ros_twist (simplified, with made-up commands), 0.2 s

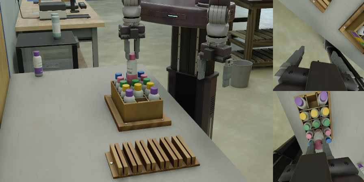R 284 -28 222, 0 0 -100, 80 -60 0, 27. L 264 320 196, 1 0 -100, -15 -99 0, 94. Base. Camera 1350 852 625, -72 -58 -37, -63 78 0

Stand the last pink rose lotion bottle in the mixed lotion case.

right_twist: {linear: {x: -0.002, y: 0.000, z: -0.077}, angular: {x: 0.00, y: 0.00, z: 0.00}}
right_gripper: {position: 0.000}
left_twist: {linear: {x: 0.002, y: 0.001, z: -0.001}, angular: {x: 0.00, y: 0.00, z: 0.00}}
left_gripper: {position: 0.094}
cmd_vel: {linear: {x: 0.000, y: 0.000}, angular: {z: 0.00}}
